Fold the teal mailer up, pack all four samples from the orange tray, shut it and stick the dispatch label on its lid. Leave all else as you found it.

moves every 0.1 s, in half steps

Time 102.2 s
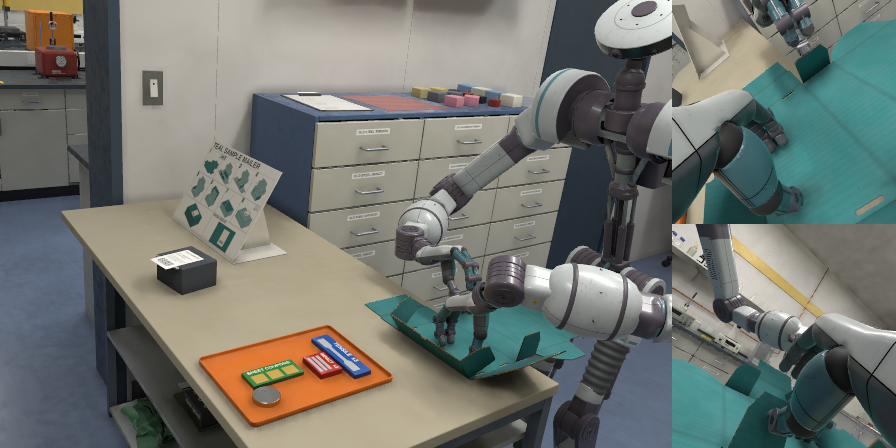C520 R599669618536558427526419448056t521519653i529596655m506596654e611651772 L589685576500600500550500413063t521484653i530401654m506401654e708633530

R521530464506500501500
R512530475505500503500 Lm500500501
R505520487t501501500 Li500501501
R500506496
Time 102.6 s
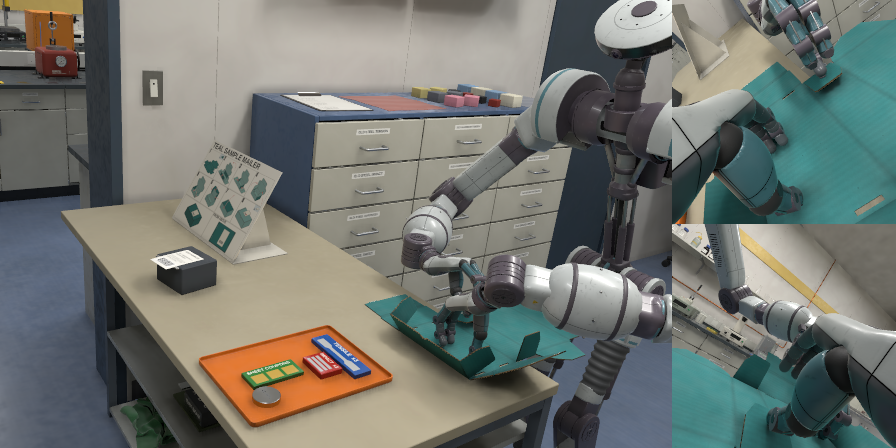C520 R603674612535562429528421445054t521521653i529596655m506596654e611653768 L589685576500600500550500413062t522483653i530400654m506401654e708633530

hold
Rt501499500 Lm500499500
hold
Lt502493499
R497504498t500498500 Lm500499500
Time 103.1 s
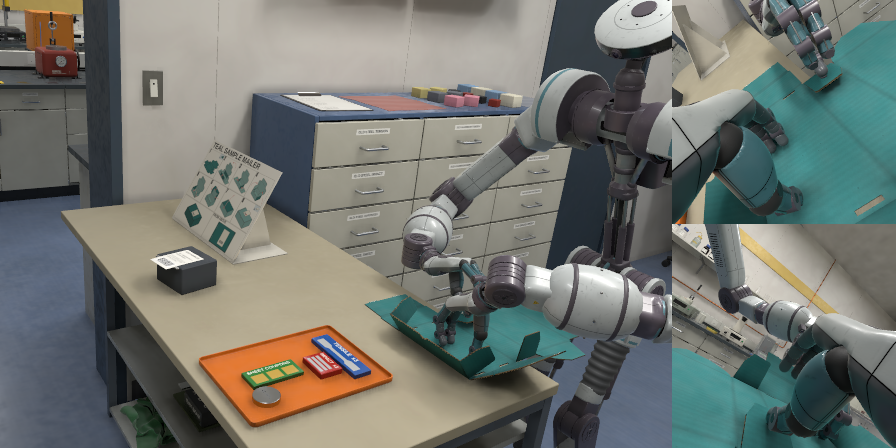C520 R603674612535562429528421445054t522522653i529596655m506596654e611653768 L589685576500600501550501414062t522484653i530401655m506401654e708633530

R497506498
Lt502493500
Rt500498500
hold
Rt500498500
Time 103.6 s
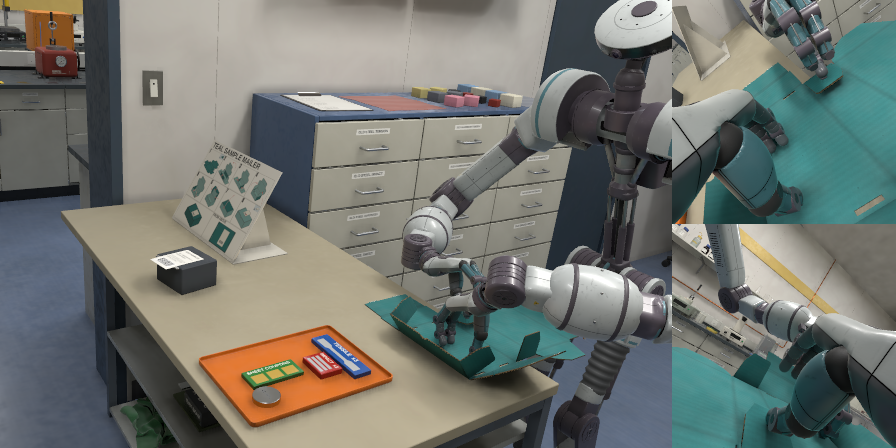C520 R603675612535562429527421445055t522521653i529596655m506596654e611654768 L589685576499600501550501414063t521484653i530401655m506401654e708633530

R490494508502500492500t500494500i500504500m500504500 Li500501500
R480484523507502481500t500489499i500507500m500507500
R471478534511506465500t500485499i500510500m500510500e489474531
R471480538516512454500t500483499i500511500m500511500e493468540
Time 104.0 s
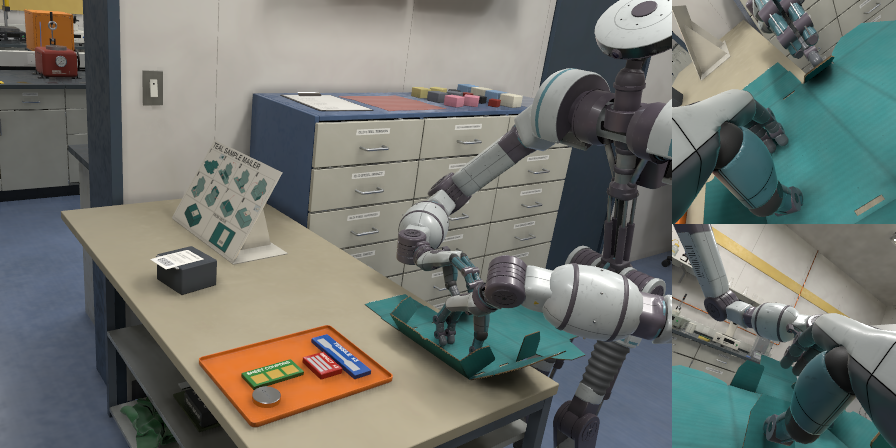C520 R599671618544559432511421439076t521508652i529604655m506604654e610651771 L589685576499600501550501414063t522484653i530400655m506400654e708633530

R479490536520516449500t500485500i500511500m500511500e500470544 Li500502500
R488502528522520450500t500492501i500511500m500511500e504470544
R494514522524524451500t500495501i500511500m500511500e504470544
R495516520524526451500t500494501i500511500m500511500e504468544 Lt502492501m500500501
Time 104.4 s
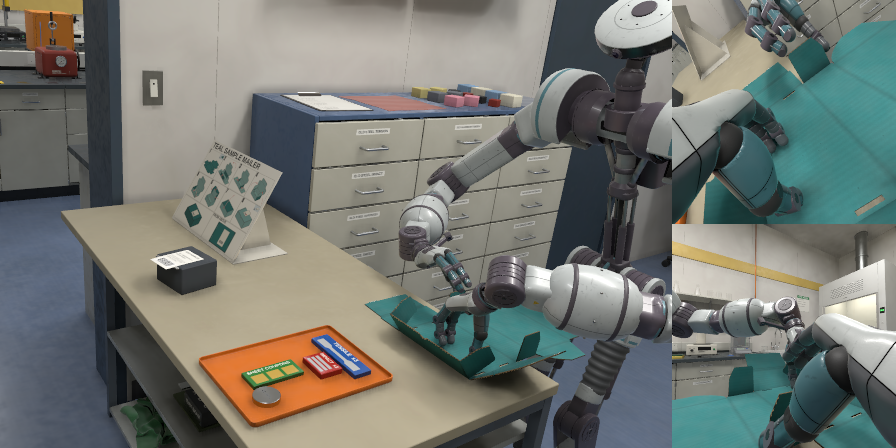C520 R597671624554552434474436427103t521496653i529619655m506619655e609643781 L589685576499600501550501414063t522484653i530401654m506400654e708633530

R495520520522530455500e521480543
R492516518519536460500e533486543
R494520518514544464500e551498544 Lt501492500
R496518514507550469500e578518537
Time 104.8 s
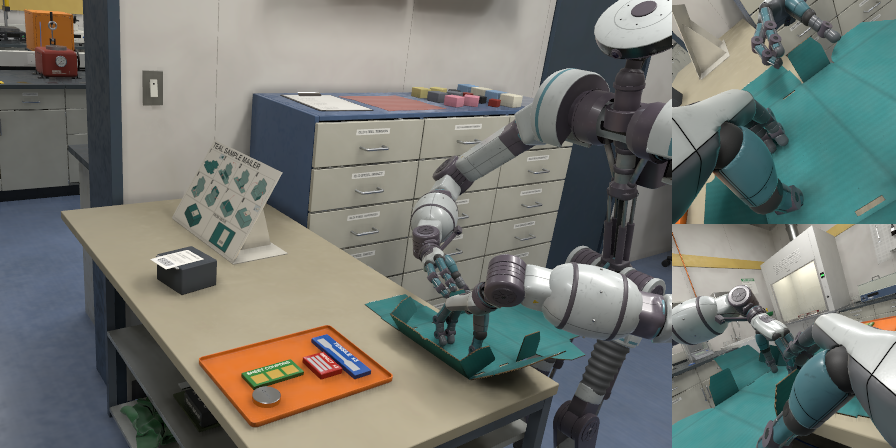C520 R596674628549545426438459433113t521491653i530624655m506624654e615640790 L589685576500600500550500414062t522483654i530401655m506401655e708633530

R500518512498550471500e603540526
R502516508493548473500 Lt501492499
R503520506494542478500
R501514505495532485500
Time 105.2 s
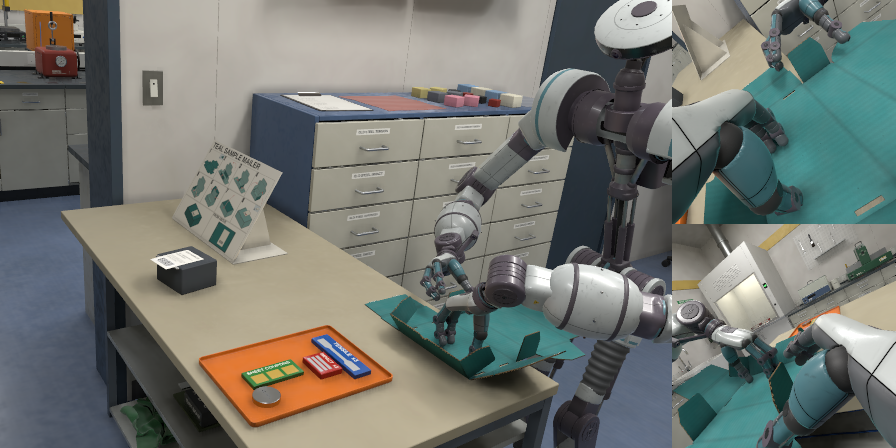C520 R596677630531535411413471459113t521491653i529624655m506624654e637649794 L589685576499600500550501414062t521483653i530401655m506401655e708633530

R499508502495520493500
hold
hold
hold
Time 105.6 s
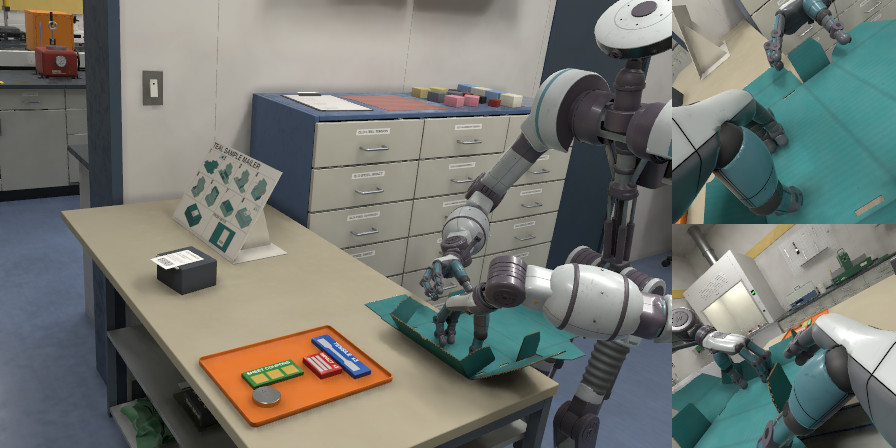C520 R595677630526533409411473465113t521491653i529624655m506624654e646653793 L589685576499600500550501414062t521483653i530401655m506401655e708633530

Ri500503499m500505500
R498502499i502517494m500520496 Li499501501m499500500
Ri504514495m501520496
Ri504510496m501520494
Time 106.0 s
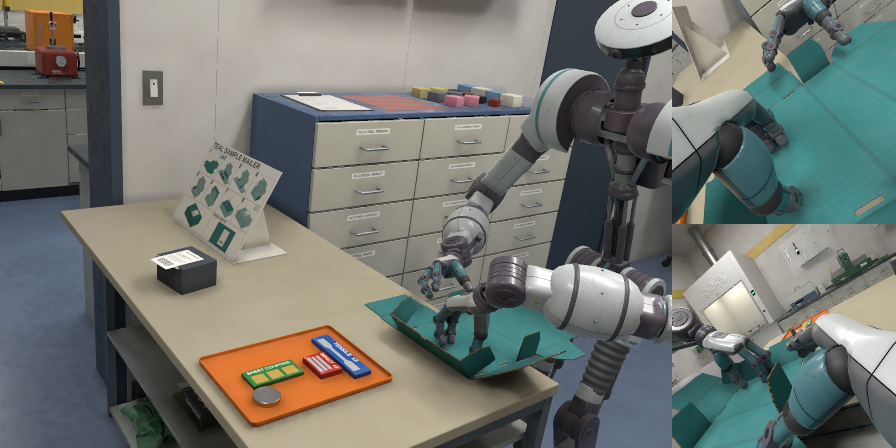C520 R596677630526533409411472465119t521491653i531638651m506641652e646653793 L589685576499600501550501414062t521483653i529401655m505401655e709633530

Ri503508496m500520492 Li500501500
Rm500518492 Lm501500500
Ri501508496m500513494 Lt502493499
Ri501508496m500508497
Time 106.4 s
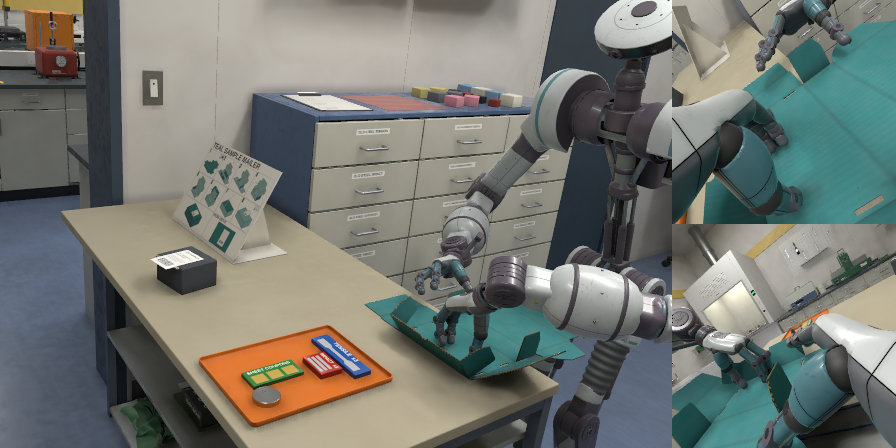C520 R596677630526533409411472465119t521491653i534643648m506664642e646653793 L589685576499600501550501414062t521483653i530401655m506401655e708633530

Ri501508495m500506498 Li500501500
Ri500508495m500506498
Ri500508495m500506498
Ri501511492m500506497
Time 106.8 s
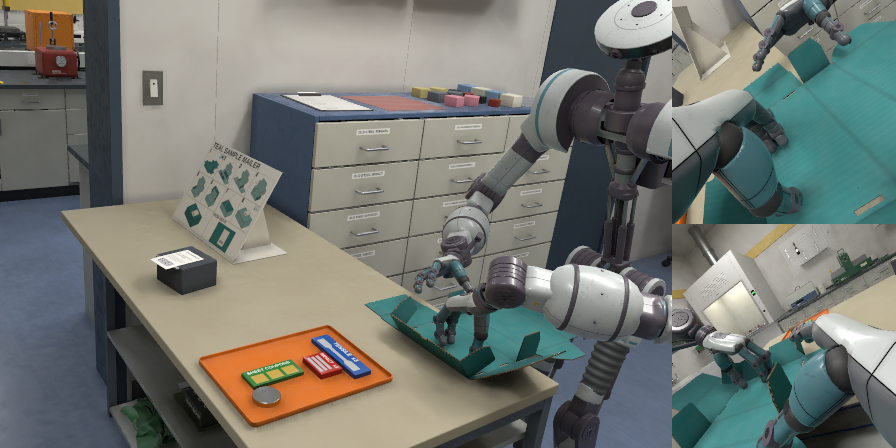C520 R595677630526533409411472465119t521491653i535655641m506672640e646653793 L589685576499600501550501414062t521484653i530401655m506401654e709633530

R495502497m500506497 Li500501500
R485506489498498499500i501507494m500506496 Lt502492500
R474510480496496500500i501507494
R468510476
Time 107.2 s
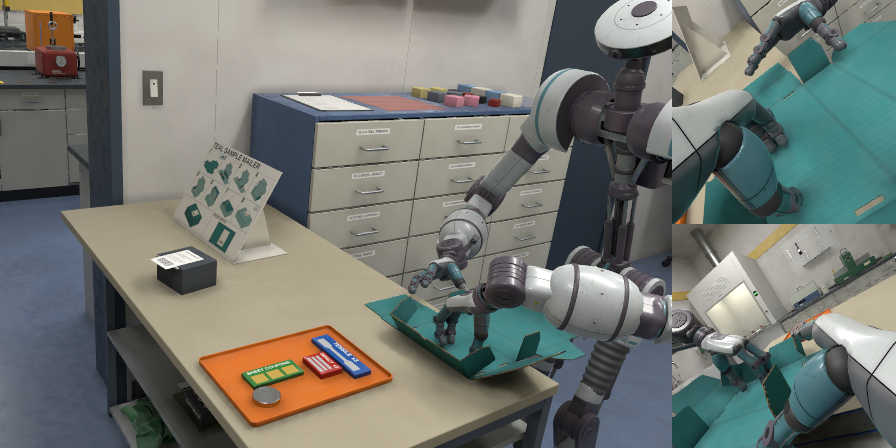C520 R592678627527531409411472464119t521491653i536659638m506679636e645655790 L589685576499600501550501414062t521484653i530401655m506401654e709633530

R468506476497498498500i501507494
R468500479499498495500i500507494 Lt502492501
R472498481500498493500i500507494
R469494482500498488500i500507494
